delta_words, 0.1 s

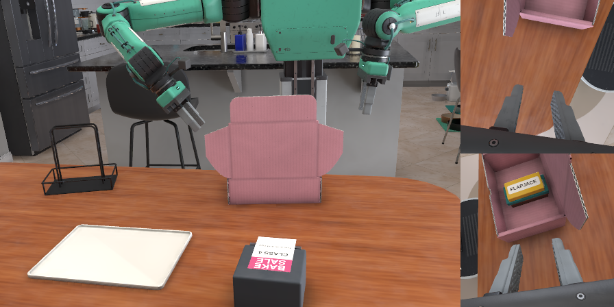R -104 331 1184, 60 79 -8, -18 4 -98, 36. L 335 296 1146, -13 99 1, 6 0 100, 34. Base. Camera 542, -2 33 94, 100 5 0

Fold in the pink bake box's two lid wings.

R left 8 up 1 near 25 tipnear 2 ccw 6 tipright 2 L left 38 up 2 near 29 tipaway 0 B500500500
